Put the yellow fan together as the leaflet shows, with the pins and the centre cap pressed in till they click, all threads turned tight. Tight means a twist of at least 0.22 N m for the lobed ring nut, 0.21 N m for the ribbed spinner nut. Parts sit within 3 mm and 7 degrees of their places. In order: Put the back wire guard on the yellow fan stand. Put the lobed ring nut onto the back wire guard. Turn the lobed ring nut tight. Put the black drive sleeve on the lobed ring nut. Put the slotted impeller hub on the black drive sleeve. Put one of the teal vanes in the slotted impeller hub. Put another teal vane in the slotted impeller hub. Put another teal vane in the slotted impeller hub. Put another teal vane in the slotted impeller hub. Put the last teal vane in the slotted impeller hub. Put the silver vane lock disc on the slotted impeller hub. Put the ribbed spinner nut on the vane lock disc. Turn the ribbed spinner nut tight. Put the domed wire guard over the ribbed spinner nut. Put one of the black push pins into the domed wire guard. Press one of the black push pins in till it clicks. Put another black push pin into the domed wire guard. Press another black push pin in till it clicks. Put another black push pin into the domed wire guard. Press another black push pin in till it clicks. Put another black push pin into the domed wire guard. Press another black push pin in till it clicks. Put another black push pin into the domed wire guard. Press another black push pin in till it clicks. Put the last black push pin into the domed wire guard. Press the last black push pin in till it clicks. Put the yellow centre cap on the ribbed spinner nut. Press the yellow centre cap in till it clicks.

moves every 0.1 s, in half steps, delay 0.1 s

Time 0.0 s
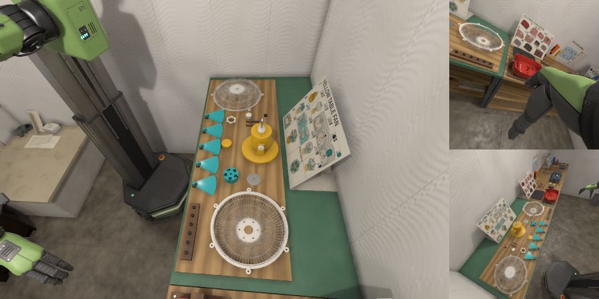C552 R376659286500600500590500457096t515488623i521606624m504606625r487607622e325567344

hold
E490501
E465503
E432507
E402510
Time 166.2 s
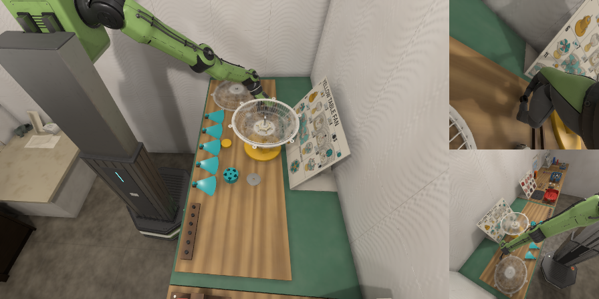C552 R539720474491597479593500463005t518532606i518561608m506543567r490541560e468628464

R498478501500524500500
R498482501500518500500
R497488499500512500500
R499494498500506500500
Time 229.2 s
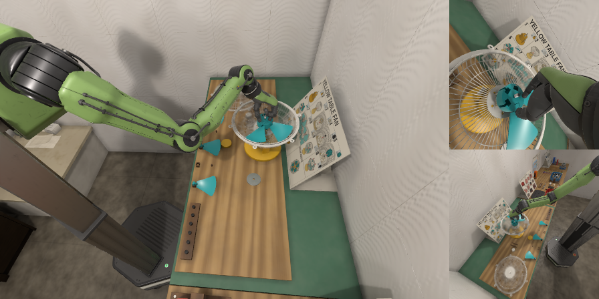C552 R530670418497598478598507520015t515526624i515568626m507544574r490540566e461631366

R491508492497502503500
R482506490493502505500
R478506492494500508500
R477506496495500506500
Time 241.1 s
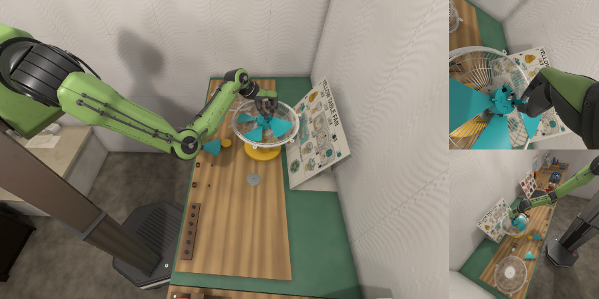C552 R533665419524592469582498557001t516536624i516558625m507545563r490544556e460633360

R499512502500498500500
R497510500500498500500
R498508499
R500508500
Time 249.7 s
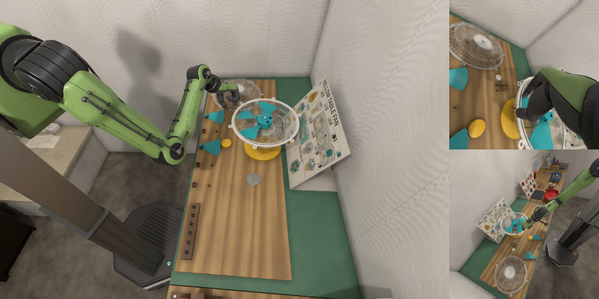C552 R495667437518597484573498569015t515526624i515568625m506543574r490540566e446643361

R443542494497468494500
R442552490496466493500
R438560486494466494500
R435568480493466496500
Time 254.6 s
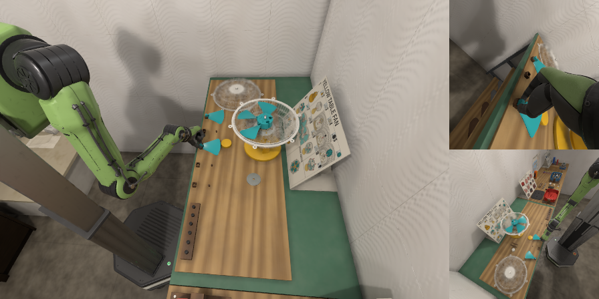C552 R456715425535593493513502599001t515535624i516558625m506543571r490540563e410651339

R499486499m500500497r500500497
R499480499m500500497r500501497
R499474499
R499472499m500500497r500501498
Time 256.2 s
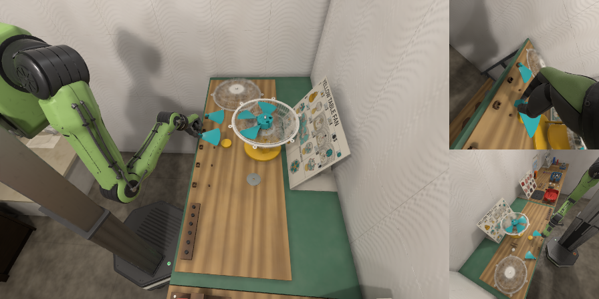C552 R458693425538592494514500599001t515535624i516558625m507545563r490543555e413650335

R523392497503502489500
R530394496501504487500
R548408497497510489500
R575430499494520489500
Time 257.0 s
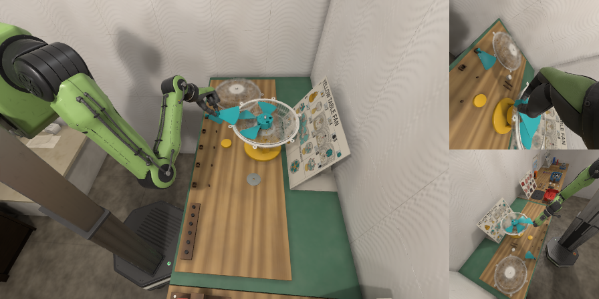C552 R483661424547586481536501593001t515535624i516558625m507545563r490543555e441644341

R591484495499536499500
R586484493500536500500
R582486492501536501500
R578486493504536501500
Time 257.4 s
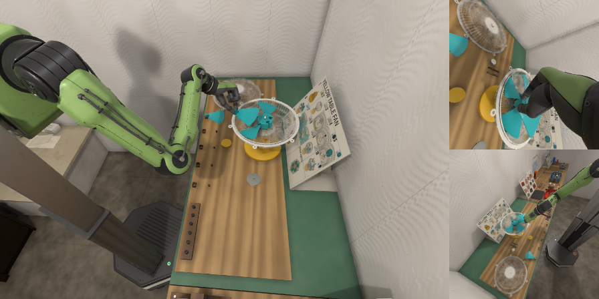C552 R499658423540586469557503582001t515535624i516558625m507545563r490543555e452638349

R576484492504536501500
R574484492507534501500
R571488489507534501500
R569490488508534503500
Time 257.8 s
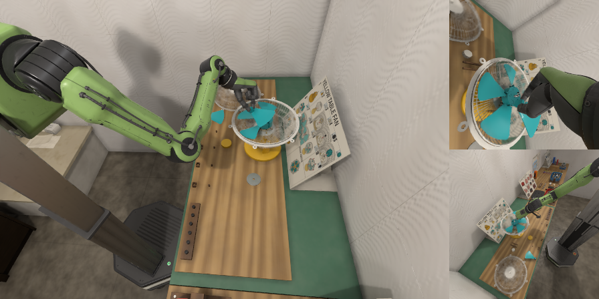C552 R517655421528588463579501562001t515535624i516558625m507545563r490543555e460633357

R567498488508534503500
R564512488511532503500
R550526490508524503500
R527538493506510503500
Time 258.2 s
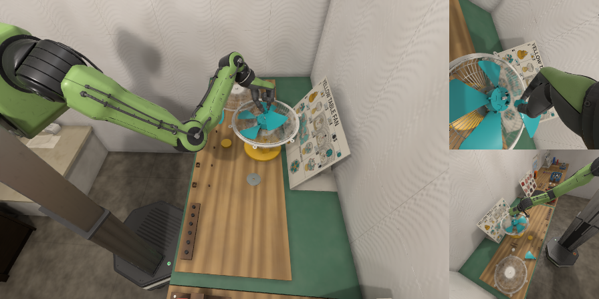C552 R529656419517591463590500543001t515535624i516558625m507545563r490543555e465628363

R507540496504502501500
R500536497
R499522499
R499510499
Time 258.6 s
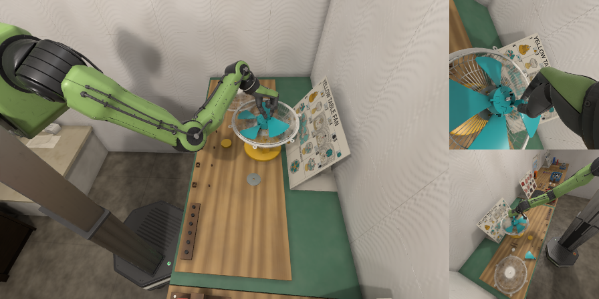C552 R533664418514593465592501538001t515535624i516558625m507545563r490543555e465629363

hold
hold
hold
R500506500501498499500
R501512501
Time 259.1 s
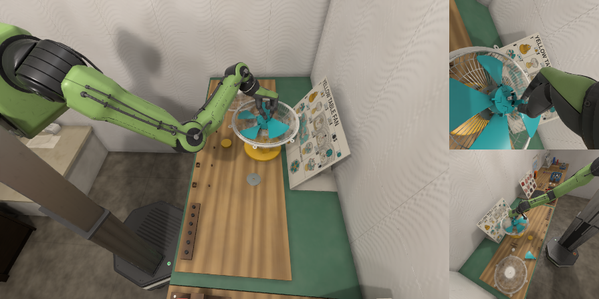C552 R533665418514593466592500539001t515535624i516558625m507545563r490543555e464629363

R501512501
R500510500
R499508501500500500500
R499508501
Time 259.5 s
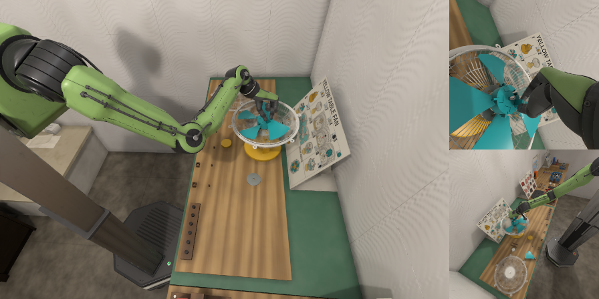C552 R533668418515593466592500540001t515535624i516558625m507545563r490543555e464630362

hold
hold
R500500500500500500500
hold
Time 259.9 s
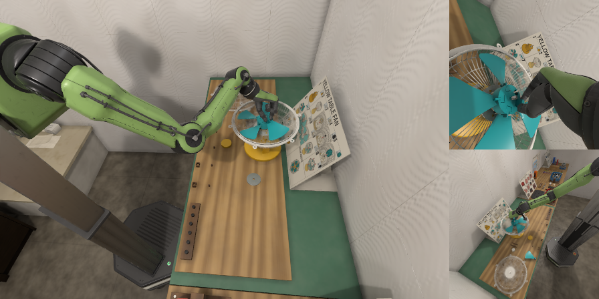C552 R533669418514593467592500540001t515535624i516558625m507545563r490543555e464630362

hold
R499504499
R499508499t504527488
R500510500
R499508501
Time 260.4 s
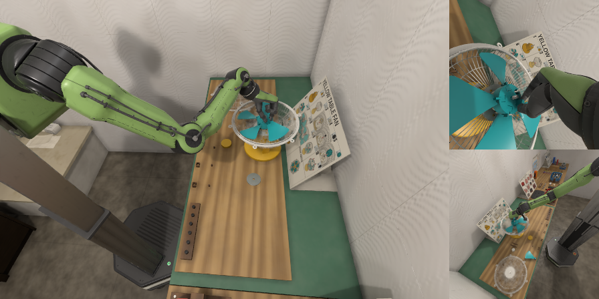C552 R533670418514593467592500540001t515535624i516558625m507545563r490543555e463630362

R499504501501498499500
hold
R500498500500500500500
hold
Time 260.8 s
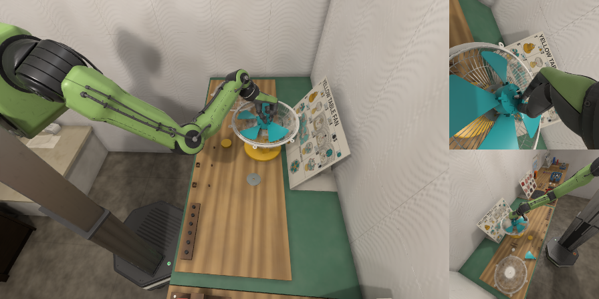C552 R533671418515593468591500541001t515535624i516558625m507545563r490543555e463631362

hold
hold
R500500500
Rt502514495i503486495
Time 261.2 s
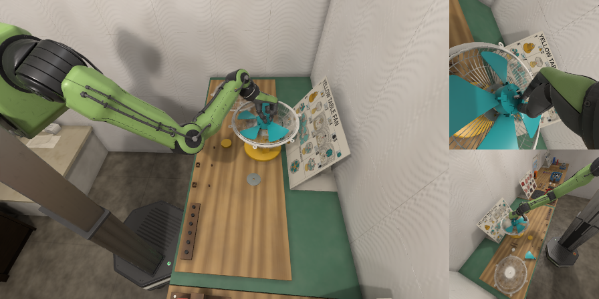C552 R533671418515593467591500540001t515535624i516558625m507545563r490543555e463631362

Rt499500500i500499500
Rt500498500i500501500
Rt500497500i499502500
Rt500497499i499503499
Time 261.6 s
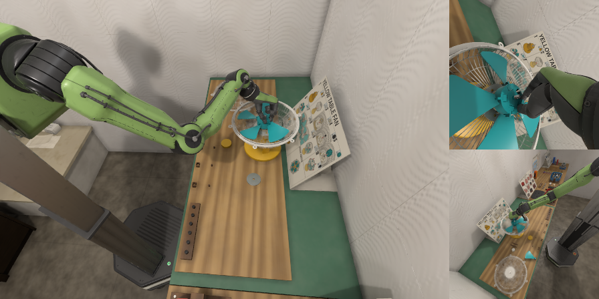C552 R533671418515593467591500540004t515533624i516559626m507545563r490543555e463631362

Rt500493500i499508499m500500502r500499503
Rm500497504r500498506
Rm500499507r500498508
Rm500500504r500498506
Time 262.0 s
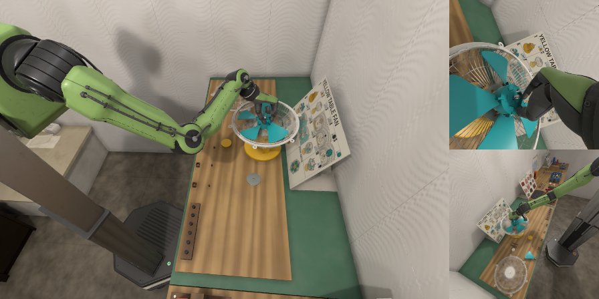C552 R533671418515593467591500540013t515527624i515566625m507544565r490542558e463631362

Rm500500503r500499505
R499492501m500500502
R499478501501502499500
R497474500504510499500m500500502
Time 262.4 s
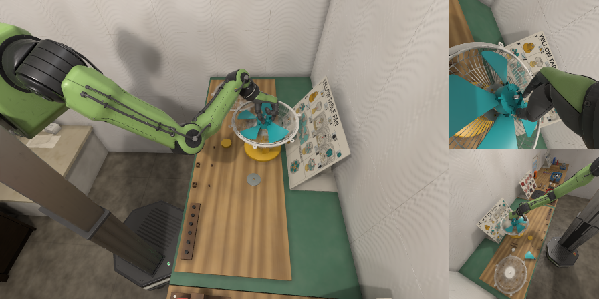C552 R533670418515593467591500540015t515525624i515568625m507543569r490540565e463631362

R494484500507520504500m500500502
R493492499508526506500m500500502
R492496500511530506500m499500502
R492498500511532506500m499500502
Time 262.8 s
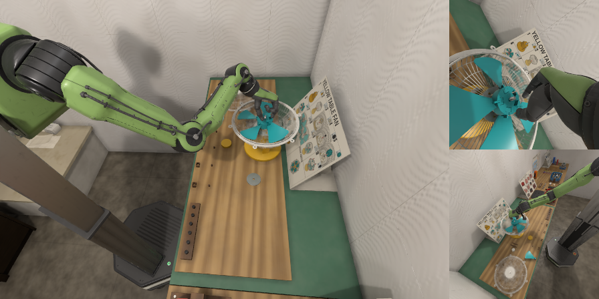C552 R532667419510595470595500531015t515525624i515568625m507543571r490540566e464630363

R492500500511532506500
R493500499511532506500m500501502
R494498500511532506500
R494498500508530506500m500501501
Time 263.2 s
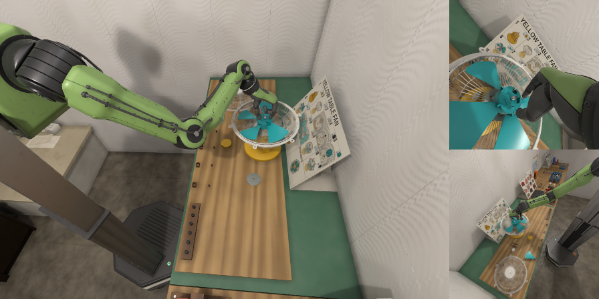C552 R530667419499598478600503506015t515525624i515568625m506543573r490540566e464629366

R493498499507528504500
R496502499506524503500
R496512499504516501500
R499518499503508500500
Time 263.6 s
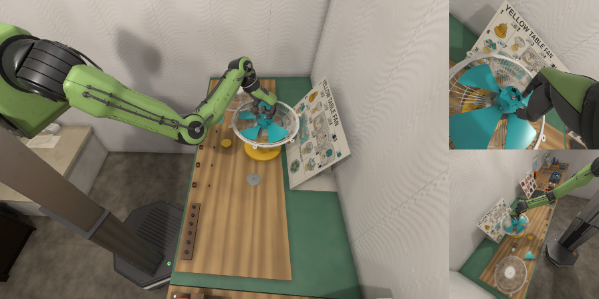C552 R528666419492598484599506487016t515525624i515568625m506543574r490540566e465628370

R500520497501502501500
R497516497499500501500
R490510496497500503500
R486506497497500503500
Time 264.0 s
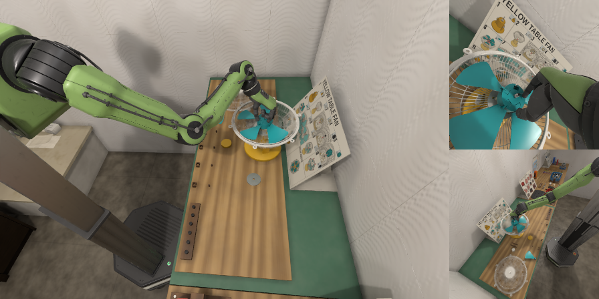C552 R528670418490599486598508482016t515525624i515568625m506543574r490540566e464629370

R482504498497500506500i500499501
R479504501497500506500
R479504507497500506500
R480506511500500506500
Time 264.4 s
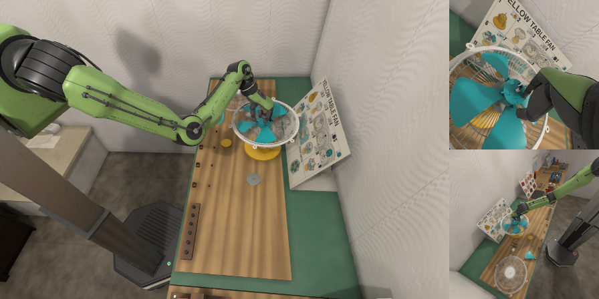C552 R524670418488598485598510481015t515525624i515567625m506543574r490540566e463630370

R483506514i500501500
R484506518501498504500
R487506521503496503500
R490498521
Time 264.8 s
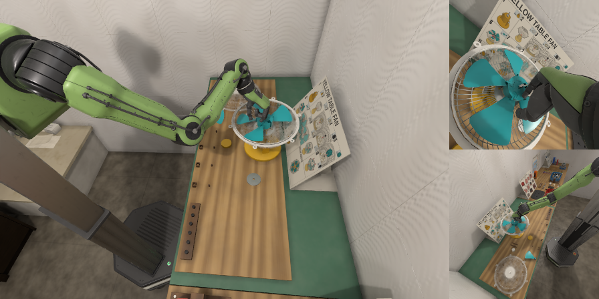C552 R521670420485598485598512482016t515525624i515568626m506544574r490540566e462630371

R494482514501500501500
R497470508
R499464504500500497500
R499472501
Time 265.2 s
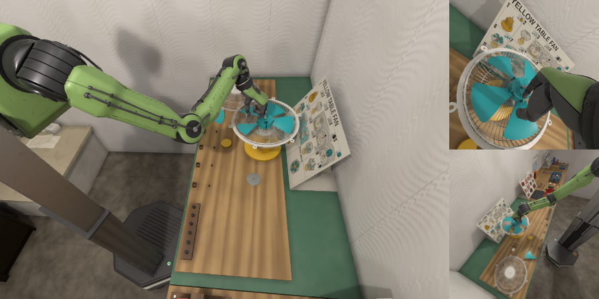C552 R519668423484598486598513483016t515525624i515568626m506544574r490540566e462630373

R500486500
R500496500500502500500
hold
hold
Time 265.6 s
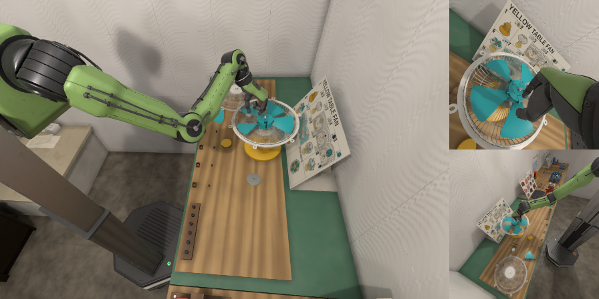C552 R519663423486598487598512482016t515525624i515568626m506544574r490540566e463629373

R494500508499494501500
R487500518500486503500
R477502531500478503500
R470502541501470504500
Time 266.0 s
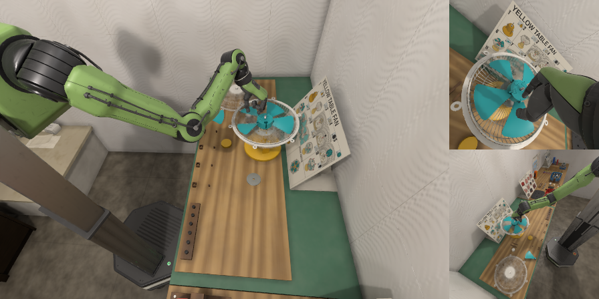C552 R518663425485598486598513487016t515525624i515568626m506544574r490540566e462630374

R464502547501466504500
R464502549503464503500
R462504549501464501500
R460506548501464501500
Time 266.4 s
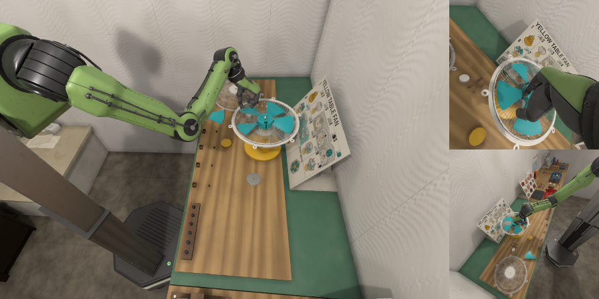C552 R512664433486598483599515507016t515525624i515568626m506544574r490540566e458632377

R459508549501464501500
R459512549501464501500
R459518546501464501500
R457524545500464500500
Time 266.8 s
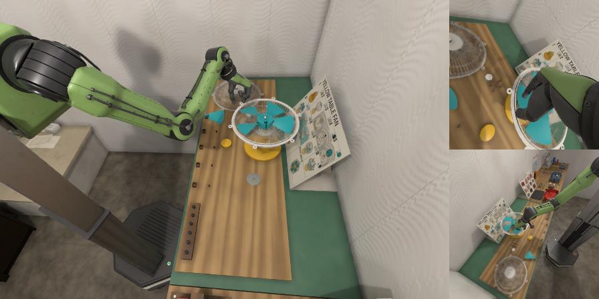C552 R504665443490598481593516533016t515525624i515568626m506544574r490540566e453636381

R456532544500464500500
R455536542500464500500
R453542541500464500500
R453546538501464499500
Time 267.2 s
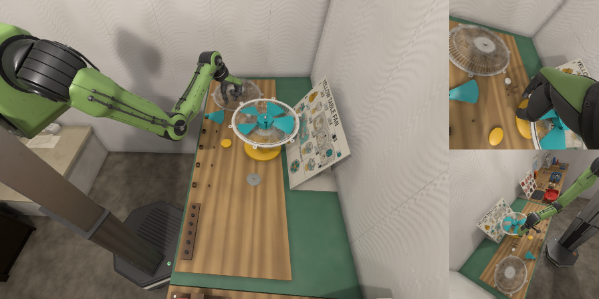C552 R494672453496598479578517560016t515525624i515568626m506544574r490540566e446639384

R452550537501464499500
R452550537500464497500
R450550538501464496500
R449552537503464494500
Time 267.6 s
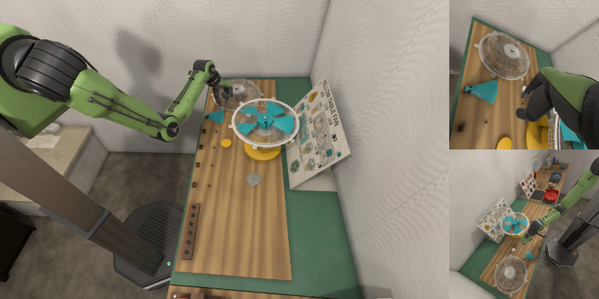C552 R485682461503598478560516579016t515525624i515568626m506544574r490540566e438642387

R446554534503464494500
R446554534504464493500
R446554534506466492500
R445552532506466492500
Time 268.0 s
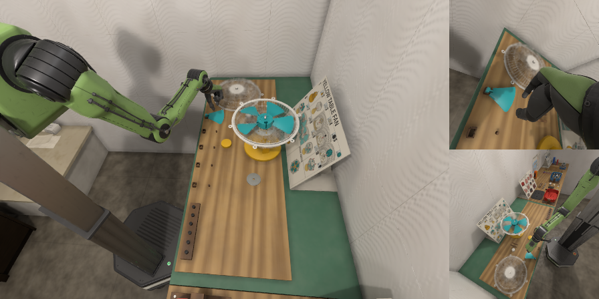C552 R475692467511598481540513591016t515525624i515568626m506544574r490540566e429645388

R445550529504468490500
R449546528504470490500
R459534521506478492500
R472522514504486496500
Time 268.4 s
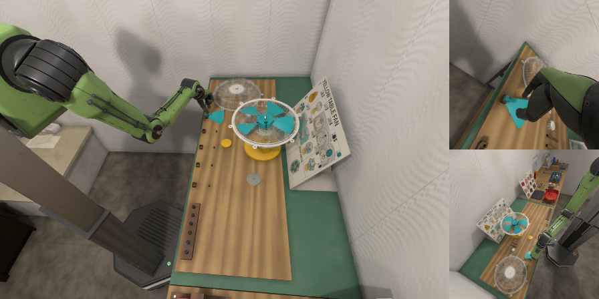C552 R464704475523597490515507599016t515525624i515568626m506544574r490540566e421647390

R487510507503494497500
hold
hold
hold
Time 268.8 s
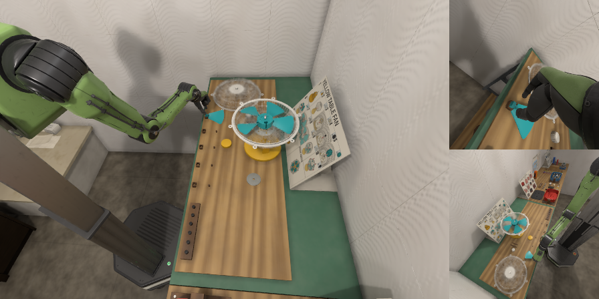C552 R460707477526596494509504600016t515525624i515568626m506544574r490540566e419647390

R499508499501504501500
R497516497504506501500
R499522496504506501500
R500522497504504501500
